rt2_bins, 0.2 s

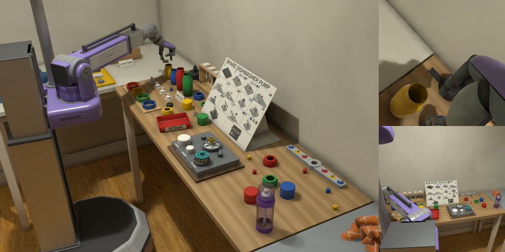R 578 437 972, -1 0 -100, 93 36 -1, 17, tips 15 23 122, 15 72 123, 6 36 87, -8 31 79, -18 32 70. Base. Camera 109 -1833 1856, 21 84 -50, 96 -27 -5

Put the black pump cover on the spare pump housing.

0 170 123 124 128 127 116 208 128 128 128 128 128 128 128 128 128 128 128 128 128 128 128 128 128 128
